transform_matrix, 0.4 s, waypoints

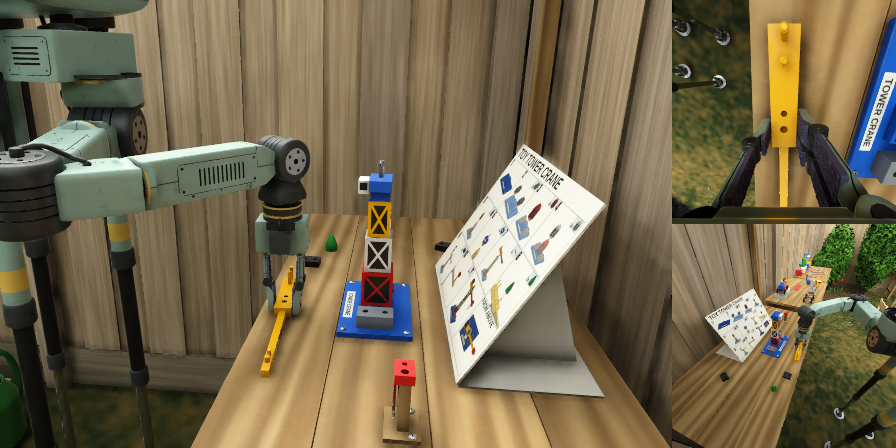R 575 -29 763, 0 0 -100, 97 25 0, 30. Base. Camera 903 -800 1173, -28 91 -31, 95 30 1
matrix: -0.251 0.968 0.001 0.575 0.968 0.251 -0.002 -0.029 -0.002 0.001 -1.000 0.763; gripper: 0.030
base: 0.000 0.000 0.000

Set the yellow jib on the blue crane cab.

matrix: -0.252 0.968 0.002 0.582 0.968 0.252 -0.002 -0.029 -0.002 0.002 -1.000 0.870; gripper: 0.024
